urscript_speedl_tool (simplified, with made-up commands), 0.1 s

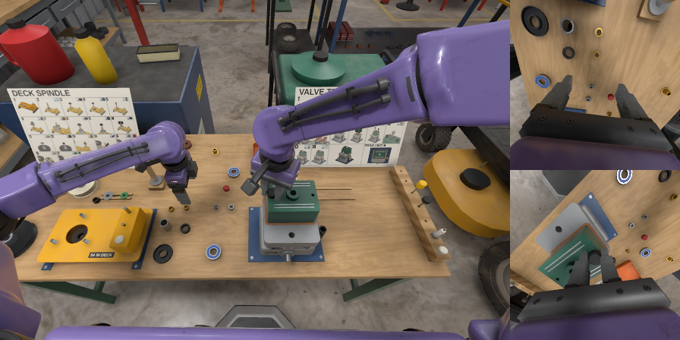R 43 477 288, 0 100 0, -90 0 44, 23. L -206 584 366, 0 100 0, -1 0 100, 80. Base. Camera 716, 0 80 60, 100 0 0

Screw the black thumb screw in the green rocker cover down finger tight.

right: speedl(in_tool([0.000, 0.000, 0.000, 0.00, 0.00, 0.00]), a=5)
right: rq_move(162)
left: speedl(in_tool([0.000, 0.000, 0.000, 0.00, 0.00, 0.00]), a=5)
left: rq_move(37)
set_base([0.000, 0.000, 0.00])
